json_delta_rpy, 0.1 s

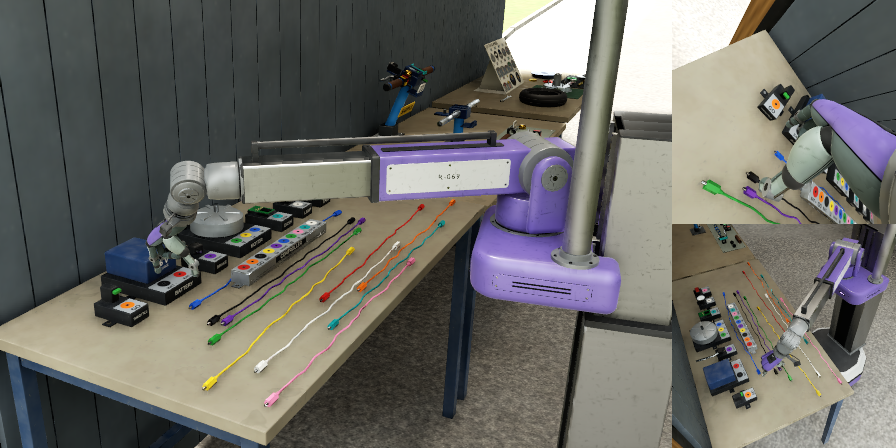R 753 279 151, -21 -19 -96, 97 -18 -18, 55, tips 15 -3 122, 15 98 120, 6 36 87, -9 31 78, -18 32 71. Base. Camera 37 1514 805, 26 -89 -37, -96 -29 1

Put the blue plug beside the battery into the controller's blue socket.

{"arm": {"position": {"x": 1.7, "y": -3.9, "z": -2.2}, "rotation": {"roll": -0.8, "pitch": -4.1, "yaw": 3.7}, "grip": 0.46, "thumb": {"thumb_x": 0.0, "thumb_y": 2.5, "thumb_z": -3.0}, "index": {"index_x": 0.5, "index_y": -2.8, "index_z": -2.3}}}
